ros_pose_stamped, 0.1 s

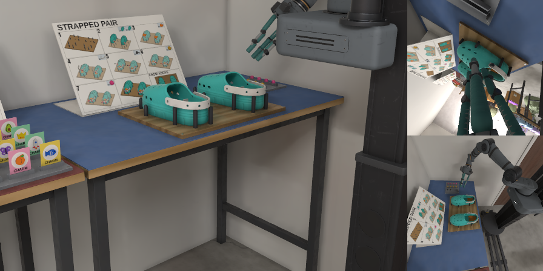R 576 -231 156, 34 61 -71, -31 -64 -70, 31. Base. Camera -588 1031 449, 71 -63 -32, -66 -75 0
pose: {position: {x: 0.5761, y: -0.2310, z: 0.1564}, orientation: {x: -0.901, y: 0.215, z: -0.100, w: 0.364}}
gripper: {position: 0.0314}
base: {forward: 0.0000, left: 0.0000, turn_left: 0.000}

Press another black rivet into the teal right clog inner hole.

pose: {position: {x: 0.6092, y: -0.2516, z: 0.1594}, orientation: {x: -0.937, y: 0.104, z: -0.192, w: 0.274}}
base: {forward: 0.0000, left: -0.0001, turn_left: 0.000}
